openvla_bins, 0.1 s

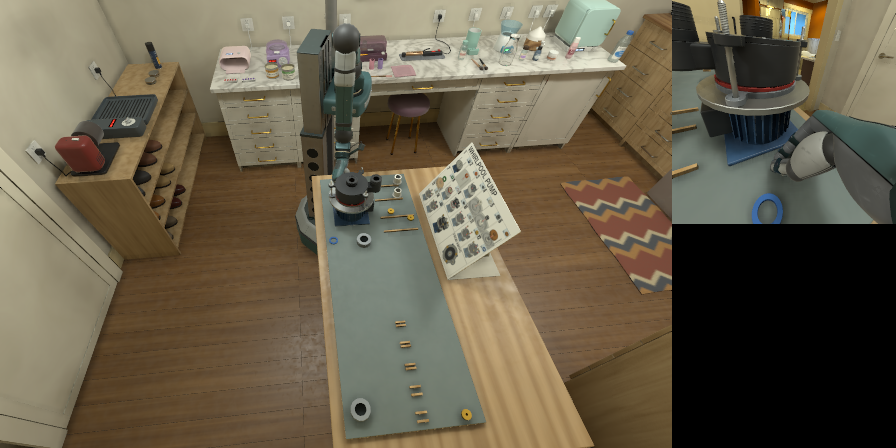R 53 -138 1404, 43 81 40, -67 58 -46, 0, tips 15 39 125, 17 53 126, 7 44 69. Base. Camera 1921, 0 -63 -78

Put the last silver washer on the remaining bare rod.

125 124 127 131 129 129 0 128 128 128 128 128 128 128 128 128 128 128 128
